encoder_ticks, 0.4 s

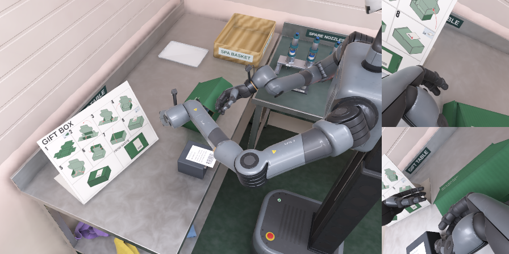R joints 11 36 -45 128 13 -54 132, 506 22 175, 21 93 -31, 77 -35 -53, 16, tips 17 30 123, 25 63 125, 6 63 125, -14 64 121. L joints 54 51 -59 85 86 -42 78, 684 82 144, -13 -84 -52, -85 -18 50, 80, tips 16 2 124, 28 -95 125, 6 -95 124, -17 -95 121. Torso joints 703. Base. Camera 262 949 1099, 26 -62 -74, -93 -38 0
2178,2460,1538,3504,2199,1435,3556,16,17,30,123,25,63,125,6,63,125,-14,64,121,2662,2625,1382,3017,3022,1571,2938,80,16,2,124,28,-95,125,6,-95,124,-17,-95,121,703,0,0,2048

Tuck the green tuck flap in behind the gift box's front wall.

2178,2461,1539,3503,2202,1440,3554,16,17,30,123,25,64,125,6,64,124,-14,64,120,2716,2403,1483,2653,3220,1504,2708,80,17,2,124,28,-95,125,6,-95,124,-16,-95,121,702,0,0,2048
